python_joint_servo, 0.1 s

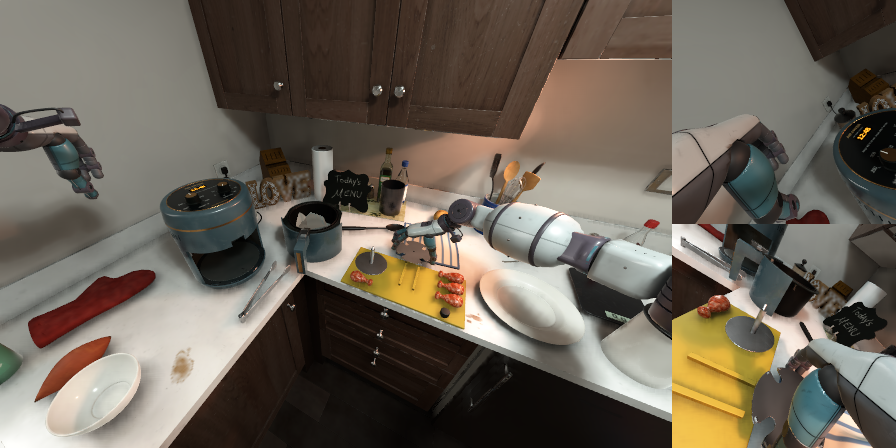R joints 82 52 -85 76 107 -46 -43, 782 -302 939, 1 2 -100, 56 83 2, 119, tips 22 -16 150, 30 134 151, 5 137 151. L joints 15 108 4 120 62 -66 73, 600 550 1330, 21 13 -97, -82 -51 -25, 49, tips 22 -23 153, 30 -93 154, 6 -93 154. Torso joints 551. Base. Head 0 36. Camera 140 0 1547, 81 0 -59, 0 -100 0
right.servo_j([1.431, 0.900, -1.492, 1.333, 1.861, -0.804, -0.756])
right.gripper.move(0.119)
right.move_thumb(0.022, -0.016, 0.150)
right.move_index(0.030, 0.134, 0.151)
right.move_middle(0.005, 0.137, 0.151)
left.servo_j([0.268, 1.892, 0.063, 2.088, 1.074, -1.154, 1.267])
left.gripper.move(0.049)
left.move_thumb(0.022, -0.023, 0.153)
left.move_index(0.030, -0.093, 0.154)
left.move_middle(0.006, -0.093, 0.154)
torso.move(0.551)
base.move(0.000, 0.000, 0.000)
head.move(0.001, 0.628)

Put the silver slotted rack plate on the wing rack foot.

right.servo_j([1.438, 0.938, -1.510, 1.425, 1.794, -0.762, -0.687])
right.gripper.move(0.116)
right.move_thumb(0.021, -0.009, 0.151)
right.move_index(0.030, 0.126, 0.154)
right.move_middle(0.006, 0.131, 0.152)
left.servo_j([0.269, 1.891, 0.061, 2.088, 1.073, -1.155, 1.266])
left.move_middle(0.006, -0.093, 0.155)
